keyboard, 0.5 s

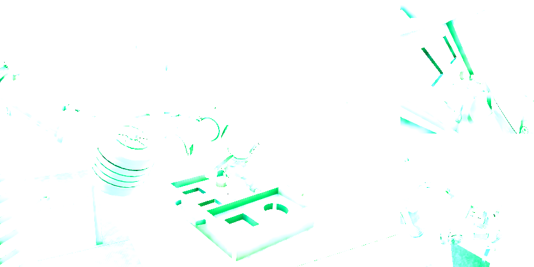R 121 434 915, 45 84 29, -55 0 84, 46, tips 15 5 125, 15 86 126, 6 45 65, -10 42 58, -22 41 53. Base. Camera 495, 1 31 95, 100 -2 0

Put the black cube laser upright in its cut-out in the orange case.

> d31 r110 s7 k1 e8 j2 z4 thumb 0 2 0 middle 0 0 5 ring 0 -1 6 little 0 -1 4
